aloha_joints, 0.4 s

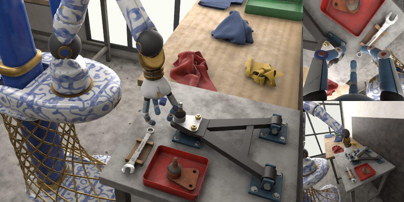R joints -33 18 -54 123 25 40 139, 447 -95 134, 15 -2 -99, -99 -7 -14, 44, tips 0 -30 147, 26 15 147, -25 15 147. Torso joints 520. Base. Camera 692 -812 801, -28 73 -62, 93 36 0
[-0.571, 0.319, -0.934, 2.139, 0.438, 0.705, 2.432, 0.31, 0.000, -0.030, 0.147, 0.026, 0.015, 0.147, -0.025, 0.015, 0.147, 0.520, 0.000, 0.000, 0.000]

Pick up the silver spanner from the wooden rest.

[-0.324, 0.461, -0.868, 2.173, 0.557, 0.712, 2.253, 0.31, 0.000, -0.029, 0.147, 0.026, 0.015, 0.147, -0.025, 0.015, 0.147, 0.520, 0.000, 0.000, 0.000]
